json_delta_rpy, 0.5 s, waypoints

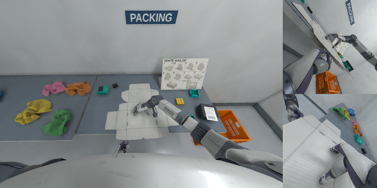R 470 -2 815, 0 2 -100, 0 100 2, 96, tips 15 -13 123, 21 104 125, 4 108 125, -12 106 122, -28 104 102. L 222 68 785, 12 -99 12, -99 -12 0, 0, tips 33 -78 95, 28 -110 122, 5 -40 64, -10 -38 59, -22 -37 54. Base. Head 0 53. Camera 124 -1 1556, 60 0 -80, 0 -100 0

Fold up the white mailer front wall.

{"right": {"position": {"x": -1.6, "y": -2.0, "z": -5.0}, "rotation": {"roll": -1.2, "pitch": 0.2, "yaw": 0.2}, "thumb": {"thumb_x": 0.3, "thumb_y": 1.4, "thumb_z": 0.3}, "index": {"index_x": 0.0, "index_y": 1.9, "index_z": -0.2}, "middle": {"middle_x": 0.1, "middle_y": -2.4, "middle_z": 1.9}, "ring": {"ring_x": 0.0, "ring_y": 0.2, "ring_z": 0.0}, "little": {"little_x": 0.1, "little_y": 0.0, "little_z": 0.0}}, "left": {"position": {"x": 44.1, "y": 2.3, "z": 64.1}, "rotation": {"roll": 0.7, "pitch": 0.6, "yaw": 0.0}, "thumb": {"thumb_x": 0.0, "thumb_y": 0.0, "thumb_z": 0.4}, "index": {"index_x": 1.7, "index_y": 0.0, "index_z": -0.3}, "middle": {"middle_x": 0.0, "middle_y": 0.0, "middle_z": -0.1}, "ring": {"ring_x": 0.0, "ring_y": 0.7, "ring_z": 0.0}, "little": {"little_x": 0.1, "little_y": 0.0, "little_z": -0.1}}, "base": {"forward": 0.1, "left": 0.0, "turn_left": 0.0}, "head": {"pan": -0.2, "tilt": 0.0}}
